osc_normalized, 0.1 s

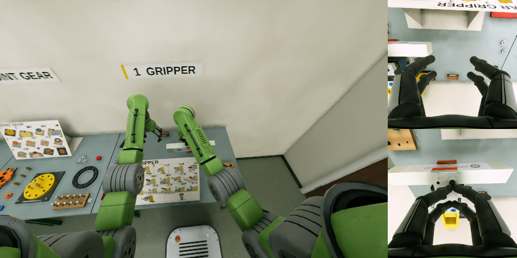R 583 -11 1063, 27 -3 -96, 1 100 -3, 0, tips 19 -6 146, 18 9 147, -18 4 146, -18 -6 146. L 582 196 1084, 2 1 -100, 1 100 1, 67, tips 18 41 147, 18 -41 147, -18 -41 147, -18 41 147. Base. Camera 107 -6 1687, 65 -6 -75, -9 -100 0

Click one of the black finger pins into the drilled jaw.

[-0.002, 0.000, 0.018, 0.000, 0.000, 0.000, 1.00, 0.000, 0.010, -0.009, 0.000, -0.006, -0.006, 0.000, -0.010, -0.006, 0.000, 0.007, -0.006, 0.000, 0.000, 0.000, 0.000, 0.000, 0.000, -0.05, 0.000, 0.000, 0.000, 0.000, 0.000, 0.000, 0.000, 0.000, 0.000, 0.000, 0.000, 0.000, 0.000, 0.000, 0.000]
